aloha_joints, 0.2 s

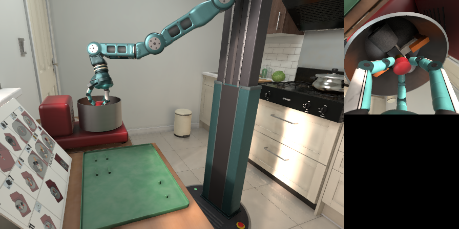R joints 33 49 40 17 -105 49, 532 -292 181, 4 -28 -96, 18 -94 29, 37, tips 0 -27 152, 23 13 152, -23 13 152. Torso joints 798. Base. Camera 824 664 445, -58 -76 -31, -80 60 4
[0.572, 0.852, 0.695, 0.296, -1.831, 0.854, 0.25, 0.000, -0.027, 0.152, 0.023, 0.013, 0.152, -0.023, 0.013, 0.152, 0.798, 0.000, 0.000, 0.000]

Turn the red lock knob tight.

[0.576, 0.840, 0.723, 0.389, -1.685, 1.287, 0.14, 0.000, -0.012, 0.146, 0.004, 0.002, 0.143, -0.003, 0.001, 0.142, 0.798, 0.000, 0.000, 0.000]
